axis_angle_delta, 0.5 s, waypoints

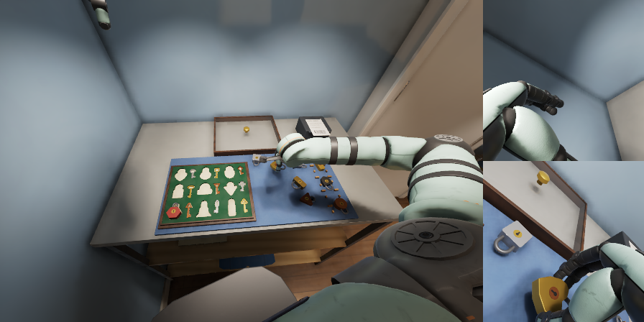R 442 -332 61, 0 0 -100, 86 -52 0, 37, tips 13 14 105, 21 63 105, 5 63 105. L 479 26 515, 13 15 -98, -98 -10 -15, 81, tips 13 10 103, 18 -89 104, 3 -90 105. Base. Head -22 45. Camera 109 -33 564, 60 -27 -76, -38 -93 3

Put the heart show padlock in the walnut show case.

right position: 3.4 10.6 1.5; rotation: -0.01 0.01 1.00 31.8; gripper: 2.3; thumb: 0.1 1.4 -0.2; index: -0.1 -0.7 -0.1; middle: 0.0 -0.7 -0.2
left position: 0.0 0.0 0.0; rotation: -1.00 -0.01 -0.05 0.1
base: 0.0 0.0 0.0
